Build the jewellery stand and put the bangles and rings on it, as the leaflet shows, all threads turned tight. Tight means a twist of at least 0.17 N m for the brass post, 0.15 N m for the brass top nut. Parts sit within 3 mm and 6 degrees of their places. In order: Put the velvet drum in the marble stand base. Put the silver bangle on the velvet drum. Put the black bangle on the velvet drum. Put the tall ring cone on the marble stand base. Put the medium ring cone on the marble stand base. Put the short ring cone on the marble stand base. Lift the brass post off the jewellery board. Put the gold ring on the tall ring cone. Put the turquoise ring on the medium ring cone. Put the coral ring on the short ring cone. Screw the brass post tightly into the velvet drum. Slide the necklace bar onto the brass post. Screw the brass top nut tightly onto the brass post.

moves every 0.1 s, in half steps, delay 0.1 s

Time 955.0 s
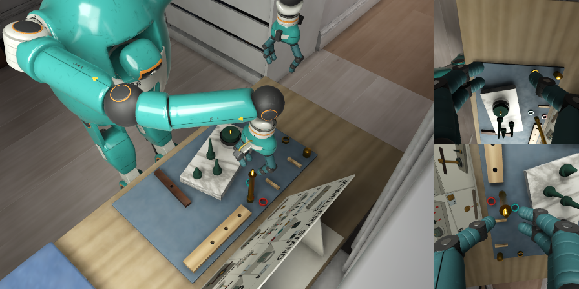C551 R518701398493600506428491569030t500476645i512523647m488523647e448646400 L546692490500600501573501431059t500539645i512462646m488462647e539625563

R501516499499502499500
R501532501
R500546503
R501548501
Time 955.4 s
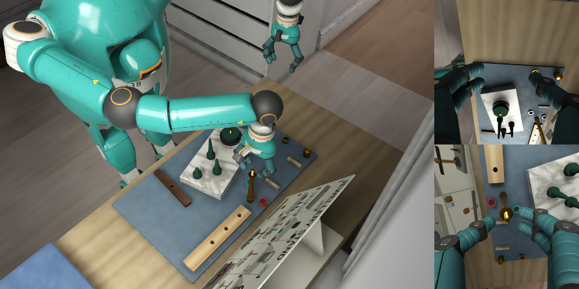C551 R518706399494600505428492569030t500476645i512523647m488523647e448648400 L546692490500600501573501431059t500539645i512462646m488462647e539625563

R501540501
R501530501
R500516500
hold
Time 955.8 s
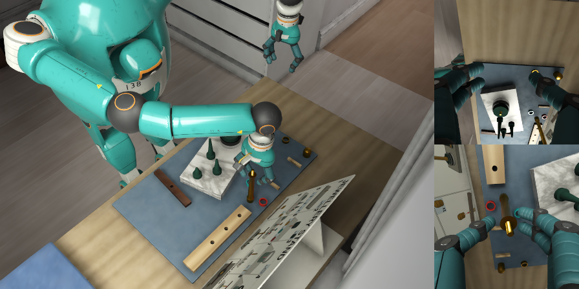C551 R518714399494600505428492569030t500476645i512523647m488523647e448653402 L546692490500600501573501431059t500539645i512462646m488462647e539625563

hold
hold
Rt500505500i500494500m500495500
hold
Ri500494500m500495500
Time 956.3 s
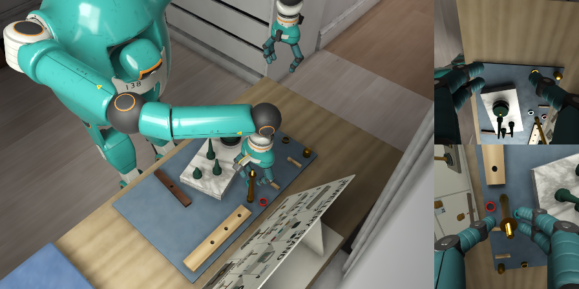C551 R518714399494600505428492569023t500480645i512519647m488520647e448653401 L546692490500600501573501431059t500539645i512462646m488462647e539625563

Rt500505500i500494500m500495500
Ri500494500m500495500
Rt500504500i500494500m500495500
Rt500505500i500494500m500495500
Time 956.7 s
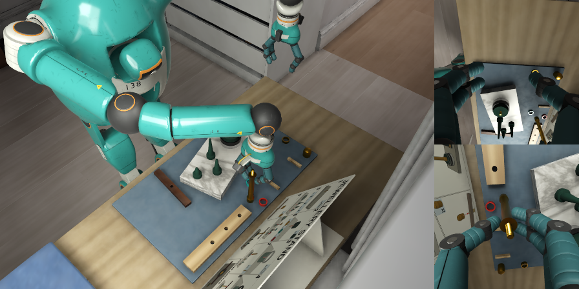C551 R518714399494600505428492569014t500484645i512514647m488515647e448653401 L546692490500600501573501431059t500539645i512462646m488462647e539625563

Ri500494500m500495500
Rt500499500i500499499m500495500
Rt500499500m500495500
Rm500497500
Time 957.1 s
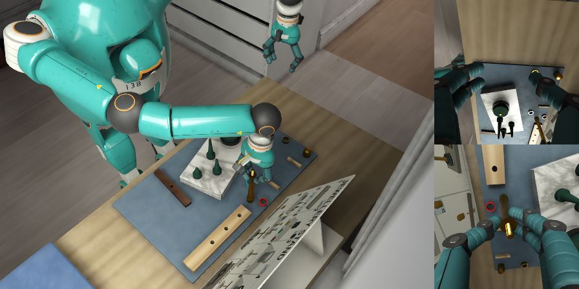C551 R518714399494600505428492569009t500485646i512511647m488510647e448653401 L546692490500600501573501431059t500539645i512462646m488462647e539625563

Rt500513495i500489496m500493497
Rt500523489i500482493m500487493
Rt500524488i500480492m500484492
hold
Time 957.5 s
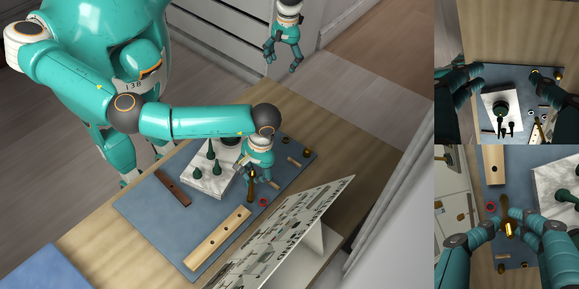C551 R518714399494600505428492569004t500488645i512510647m488507646e448653401 L546692490500600501573501431059t500539645i512462646m488462647e539625563

Rt500521489i500480491m500486493
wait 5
R500498500
R500488500
R500468500
R489450494e488470479
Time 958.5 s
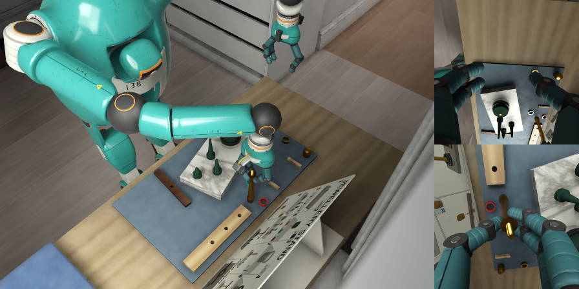C551 R518713399493600505428492569003t500488645i512510647m488507646e448652401 L546692490500600501573501431059t500539645i512462646m488462647e539625563

R468438484t500522488i500479490m500486493e466468453
R438442470t500525485i500477488m500483491e441478429
R412460457500502500500t500528483i500475486m500481489e417492416
R398474448t500529483i500473486m500480489e403498419
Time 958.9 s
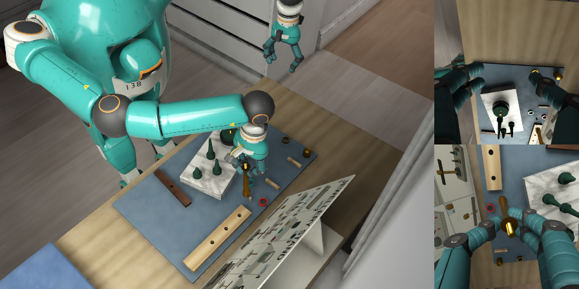C551 R511702395494600505428492569003t500488645i512510647m488507646e440647392 L546692490500600501573501431059t500539645i512462646m488462647e539625563

R394480447t500528483e398498428
R391480447e397496438
R394482449e398494451
R392482448e396490461
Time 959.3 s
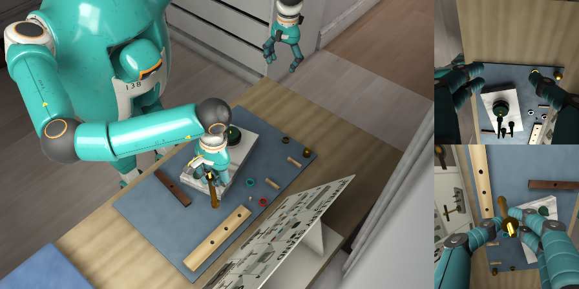C551 R488697384494600504429493570002t500489644i512510647m488506645e418646376 L546692490500600501573501431059t500539645i512462646m488462647e539625563

R394482447e396488469
R395486448e397486476
R401488451i500472484m500482490
R412496457
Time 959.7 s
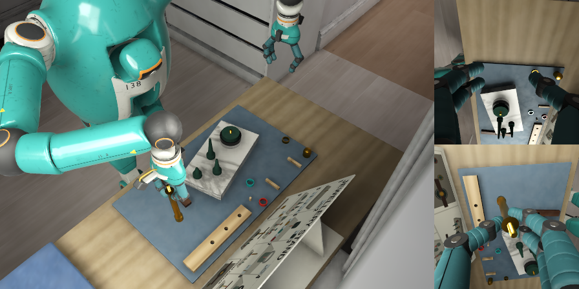C551 R462693372494600504429493570001t500489644i512510647m488505645e389643368 L546692490500600501573501431059t500539645i512462646m488462647e539625563

R431514466
R457526478
R479528490
R493524496
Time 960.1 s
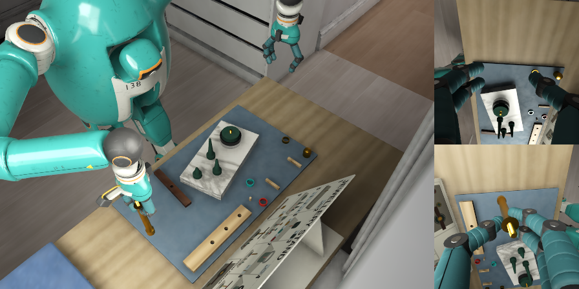C551 R449696366494600505429492570001t500489644i512510647m488505645e379643368 L546692490500600501573501431059t500539645i512462646m488462647e539625563

hold
R500502500
hold
hold
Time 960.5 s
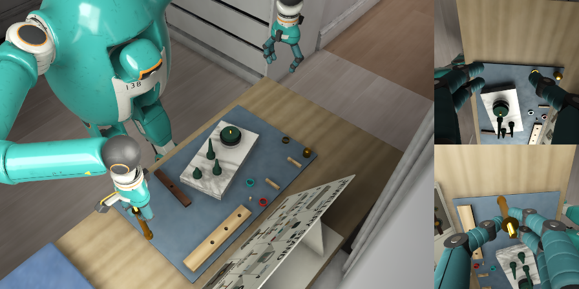C551 R448699365494600505429492570001t500489644i512510647m488505645e378644368 L546692490500600501573501431059t500539645i512462646m488462647e539625563

Lt500502501i500498501m500498501
Lt500510503i500490502m500490502
Rm500483491 Lt500522503i500481502m500481502
Lt500530500i500470500m500470500
Lt500526498m500477499
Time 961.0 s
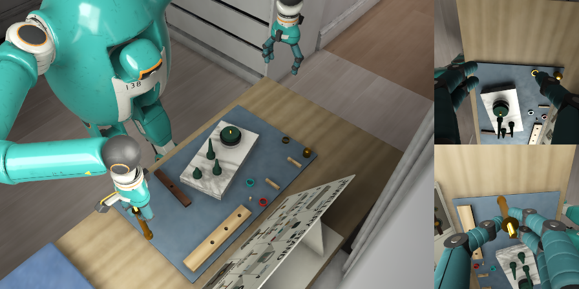C551 R448699365494600505429492570001t500489644i512510647m488505645e378644368 L546692490500600501573501431097t500559648i512444649m488444649e539625563

Lt500517497i500482498m500482498
Lt500508498m500492498
Li500496499
Lt500500499
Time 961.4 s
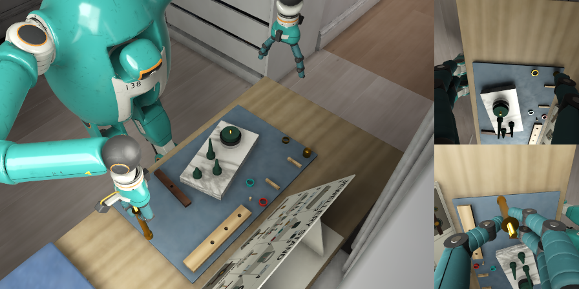C551 R448699365494600505429492570001t500489644i512510647m488505645e378644368 L546692490500600501573501431126t500575646i512426647m488427647e539625563

L500494497t500492500i500507500m500507500
L500482494t500488500i500512500m500512500
L502484484t500488500m500511500
L505506468500498500500t500491500i500510499m500510499
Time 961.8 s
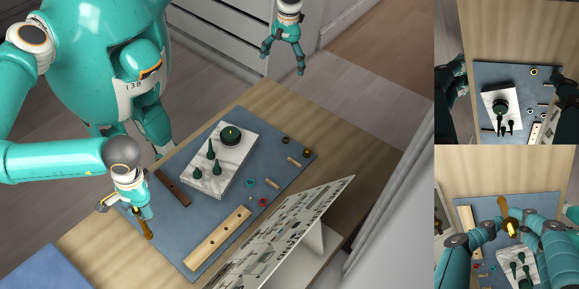C551 R448699365494600505429492570001t500489644i512510647m488505645e378644368 L546689488500600501573501431110t500564646i512437647m488438647e539624562

L508532454500494500500t500493499i500510499m500510499
L508552448500492500500t500494500i500511500m500511500
L508562445500492500500t500494500i500512500m500512500
L508566445499492499500t500493500i500512497m500512496
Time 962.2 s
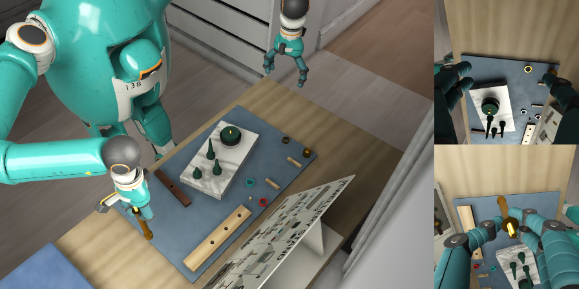C551 R448699365494600505429492570001t500489644i512510647m488505645e378644368 L548698479500600501576501435092t500557645i512448647m488448647e543628554

L508568442499492499500t500492500i500512494m500512493e514534439
Ri500471483m500484491 L508568442500492500500t500492500i500513487m500513486e511534437
L510568444500492500500t500492498i500512487m500512488
L508568448499492499500t500491494i500510490m500511491
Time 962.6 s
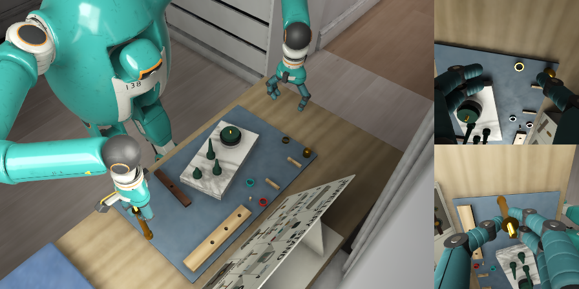C551 R448699365494600505429492570001t500489644i512510647m488505645e378644368 L550715465499600501580501440063t500547645i512467635m488467634e546639536

L507562455499492499500t500491490i500510495m500510496
L505560465499492499500t500489487i500509498m500508498
L503552475499494499500t500489489i500505499
L502546482t500491493i500504500m500503500
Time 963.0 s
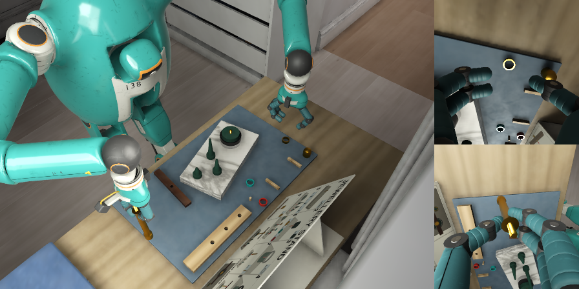C551 R448699365494600505429492570001t500489644i512510647m488505645e378644368 L551727457500600501583501445039t500533632i512477630m488477630e546647527

L502536490500498500500t500493497
L500528497t500494499
L500518500t500495500
Lt500495500
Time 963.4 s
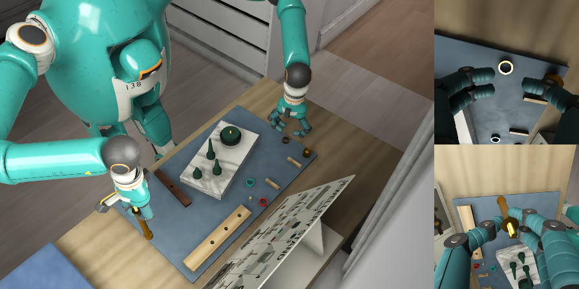C551 R448699365494600505429492570001t500489644i512510647m488505645e378644368 L551734455500600501584501445030t500526629i512479631m488478630e545650525

Lt500494499i500503499m500503499
Lt500500501i500501500m500501500
Rm500485492 Lt500500501i500499500m500500501
L500506500m500499501
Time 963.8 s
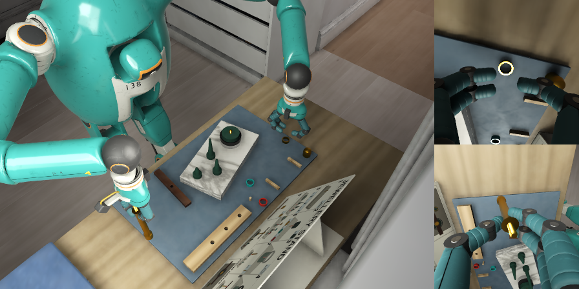C551 R448699365494600505429492570001t500489644i512510647m488505645e378644368 L551734455500600501584501445025t500522629i512480630m488480630e545651525

L500520500m500499500
L497534500
L499540501499498499500
L500538500
